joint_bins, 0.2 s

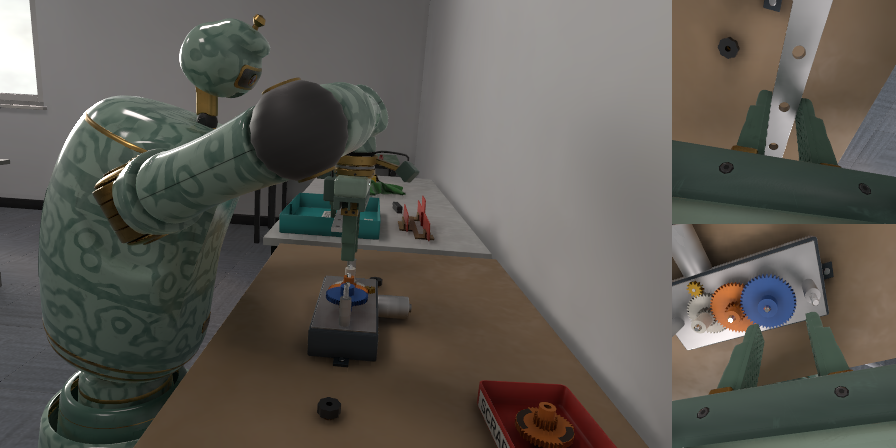R joints 138 43 -95 125 -101 110 -126, 434 -151 165, 0 0 -100, -14 -99 0, 40. L joints 145 37 -102 124 -93 101 136, 427 127 165, -1 1 -100, -100 9 1, 24. Torso joints 131. Base. Camera 392 -892 383, 2 97 -23, 100 -1 5

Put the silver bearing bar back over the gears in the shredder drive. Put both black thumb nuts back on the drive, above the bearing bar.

135 156 122 138 124 137 120 103 120 97 136 111 129 123 145 0 128 128 128 128
